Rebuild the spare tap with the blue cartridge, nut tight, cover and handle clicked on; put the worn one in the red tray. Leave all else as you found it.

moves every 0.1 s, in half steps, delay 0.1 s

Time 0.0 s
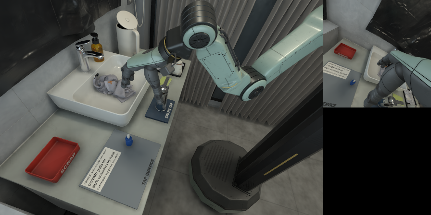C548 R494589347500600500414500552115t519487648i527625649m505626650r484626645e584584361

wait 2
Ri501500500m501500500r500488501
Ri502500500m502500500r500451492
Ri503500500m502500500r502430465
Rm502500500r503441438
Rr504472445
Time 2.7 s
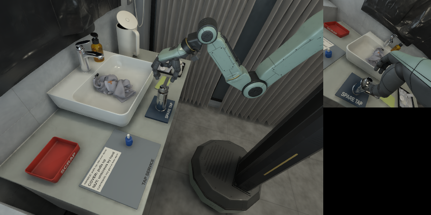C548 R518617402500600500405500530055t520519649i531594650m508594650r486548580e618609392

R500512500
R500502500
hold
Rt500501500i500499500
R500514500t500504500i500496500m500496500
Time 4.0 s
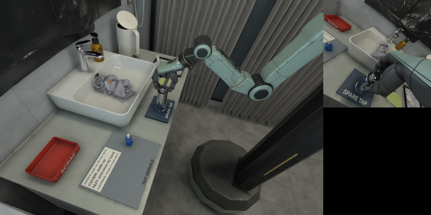C548 R517630402500600500405500530036t520527649i531582650m508583650r487549580e624611391

Rt500505500m501500500
Rt499500500i499497500m500499500
Rt501519495i499487497m500489496r500500498
Rt503537487i498477493m499480492r500500496
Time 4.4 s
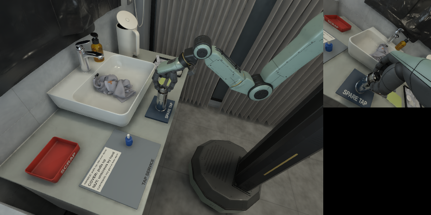C548 R517630402500600500405500530034t520530649i531582651m508583651r487549580e624611391

Rt506548478i497472489m499474488
R502500499i496473490r500500496
Rt506548478i495473490m499475489r500500497
Rr500500497
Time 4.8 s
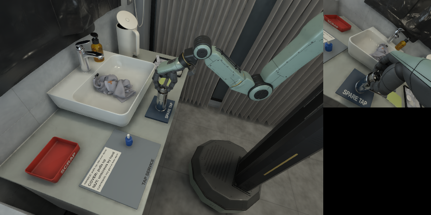C548 R517630402500600500405500530029t520533648i532580650m509581650r487549575e624611391

Ri496472490r500501497
hold
R500496500r500501497
R499488498
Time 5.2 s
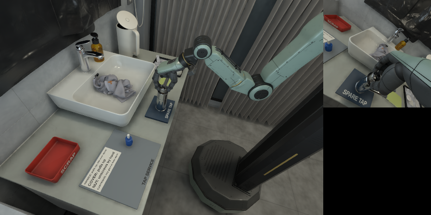C548 R517630402500600500405500530028t521533648i533580650m509581650r487550571e624611391

R501480497t505547478r500501497
R501470497
R502468499
R500472500500498500500m497474488r499501499
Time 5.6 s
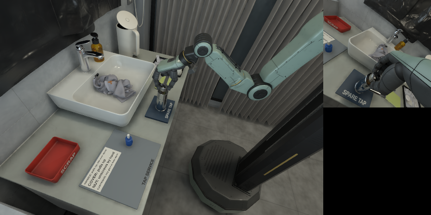C548 R517626402500600500405500530028t520532648i534579650m510581650r487551568e622611391

R498480501
hold
R500498500
hold
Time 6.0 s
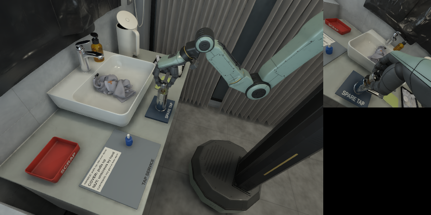C548 R517623402500600500404500529028t520533648i533579650m508580650r486551567e621610392

hold
R496500484t506541483i494476492m499478491
R491500460t505537486i495479493m499480492
R488502434t505533488i496480494m500482493
